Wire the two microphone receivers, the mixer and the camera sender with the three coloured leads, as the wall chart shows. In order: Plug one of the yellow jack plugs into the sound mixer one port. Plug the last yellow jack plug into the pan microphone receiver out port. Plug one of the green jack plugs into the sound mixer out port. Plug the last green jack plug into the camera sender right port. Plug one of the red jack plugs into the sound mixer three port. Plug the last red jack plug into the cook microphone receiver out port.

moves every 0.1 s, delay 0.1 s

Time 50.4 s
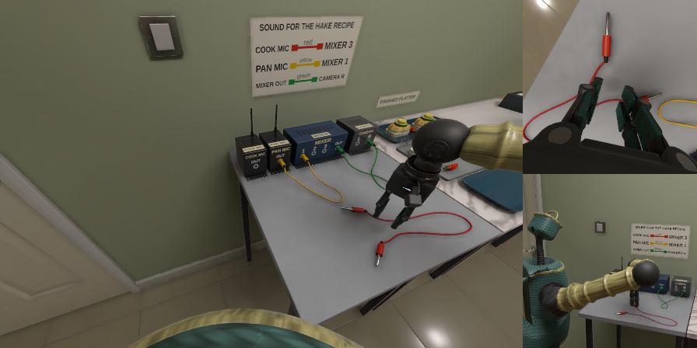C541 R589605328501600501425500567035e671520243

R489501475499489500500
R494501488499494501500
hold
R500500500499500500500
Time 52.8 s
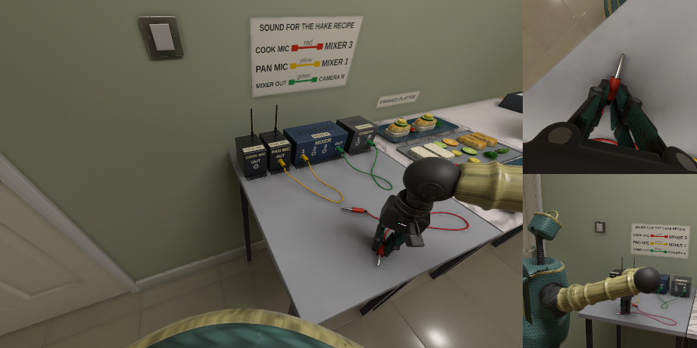C541 R584615319500600500417500555014e672523243

R497465524500526499500e487478509
R496473536500533499500e483477520
R496484544500536499500e479479529
R496493547501537499500e478481532
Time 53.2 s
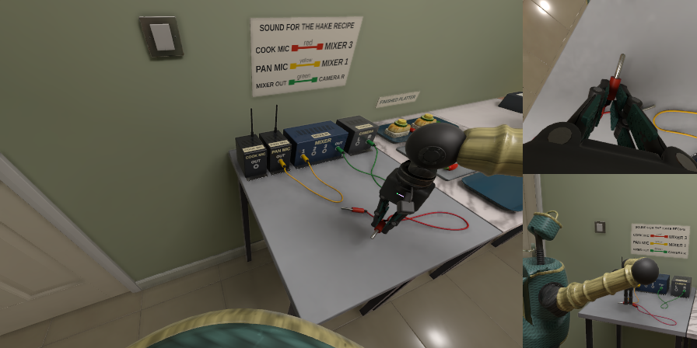C541 R584602331501600499445501584014e665514251

R496498546501537499500e477483532
R496500543501536499500e477485532
R496501542501536499500e476486531
R496500543501537499500e475487530
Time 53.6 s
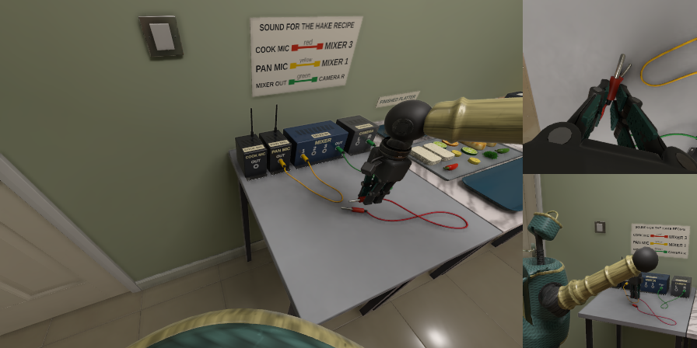C541 R582601351502600499498501600014e654507266

R496500543501537499500e474489530
R496500543501537499500e473490530
R497500544501537499500e471492531
R496501545500537499500e470494532
